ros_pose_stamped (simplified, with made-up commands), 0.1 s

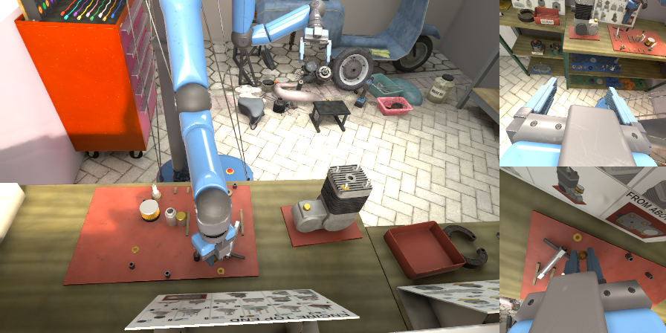R 427 -634 71, 1 -1 -100, -43 -90 1, 18. L 407 189 258, 33 -77 -54, -92 -39 0, 94. Base. Camera 612 -946 803, -24 65 -72, 90 43 8
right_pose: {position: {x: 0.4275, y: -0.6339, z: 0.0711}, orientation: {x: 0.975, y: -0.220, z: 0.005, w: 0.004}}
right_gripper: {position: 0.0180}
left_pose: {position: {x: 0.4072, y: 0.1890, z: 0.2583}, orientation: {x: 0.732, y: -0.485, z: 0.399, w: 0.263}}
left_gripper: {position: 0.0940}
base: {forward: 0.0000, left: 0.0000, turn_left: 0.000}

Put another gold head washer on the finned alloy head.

right_pose: {position: {x: 0.4607, y: -0.6015, z: 0.0989}, orientation: {x: 0.975, y: -0.220, z: 0.004, w: 0.002}}
right_gripper: {position: 0.0001}
left_pose: {position: {x: 0.4078, y: 0.1894, z: 0.2580}, orientation: {x: 0.732, y: -0.485, z: 0.399, w: 0.263}}
